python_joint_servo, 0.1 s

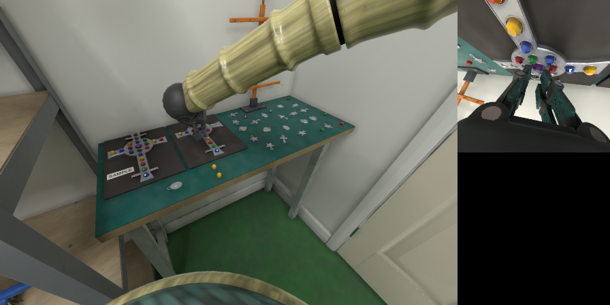R joints 138 -12 72 104 77 51 -78, 556 433 43, 65 38 -66, -50 87 1, 20. Torso joints 262. Camera 121 42 371, 66 39 -64, 51 -86 0
arm.servo_j([2.414, -0.218, 1.249, 1.814, 1.336, 0.892, -1.366])
arm.gripper.move(0.020)
torso.move(0.262)

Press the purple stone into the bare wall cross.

arm.servo_j([2.401, -0.230, 1.236, 1.807, 1.332, 0.887, -1.365])
arm.gripper.move(0.000)
torso.move(0.261)
